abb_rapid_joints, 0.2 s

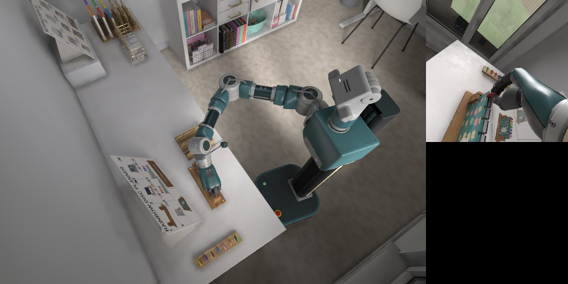R joints 83 40 -85 91 118 -57 -57, 540 -2 918, 6 16 -98, -10 98 15, 1, tips 13 40 124, 23 55 125, 7 57 126, -11 43 56, -22 42 51. Torso joints 628. Base. Camera 633 310 1990, -13 -44 -89, -95 32 -1
MoveAbsJ [83.2,39.8,-85.4,90.8,118.3,-56.8,-56.8], vmax, fine, tool0;
g_MoveTo 1.3;
Set_thumb [13.4,39.8,123.9];
Set_index [23.1,55.4,125.3];
Set_middle [7.1,56.8,126.5];
Set_ring [-10.5,42.8,55.9];
Set_little [-22.1,41.8,50.6];
Set_torso [628.0];
Set_base [0.0,0.0,0.0];

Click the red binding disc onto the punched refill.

MoveAbsJ [83.0,39.8,-85.4,90.6,118.2,-56.7,-57.0], vmax, fine, tool0;
g_MoveTo 5.1;
Set_thumb [13.3,37.5,123.9];
Set_index [23.2,57.8,125.3];
Set_middle [7.1,59.2,126.6];
Set_ring [-10.7,43.1,55.9];
Set_little [-21.4,40.9,51.0];
Set_base [0.0,-0.1,0.0];
